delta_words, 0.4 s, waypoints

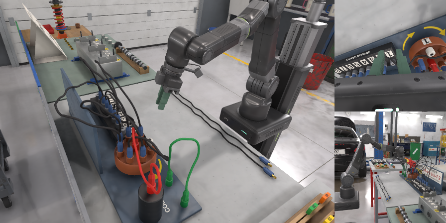R 3 427 666, -26 96 -7, 25 0 -97, 23. Base. Camera 590, 4 57 82, 100 -6 0

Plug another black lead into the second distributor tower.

R right 112 down 14 near 30 tipaway 1 cw 23 tipright 22 B500500500
